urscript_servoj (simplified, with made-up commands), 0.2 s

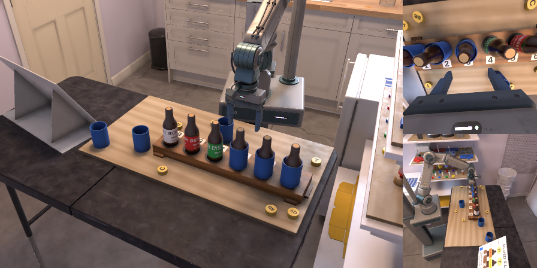R joints -39 24 -49 101 20 64 1, 540 16 180, 1 0 -100, -29 -96 -1, 80. Torso joints 547. Base. Camera 1541 107 851, -79 -18 -58, -21 98 -1
servoj([-0.6851, 0.4237, -0.8485, 1.7558, 0.3569, 1.1145, 0.0153])
rq_move(69)
set_torso([0.547])
set_base([0.000, 0.000, 0.0000])

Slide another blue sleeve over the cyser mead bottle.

servoj([-0.7325, 0.3220, -0.8761, 1.9338, 0.2962, 1.0146, 0.0166])
rq_move(68)
set_base([0.000, 0.000, 0.0001])
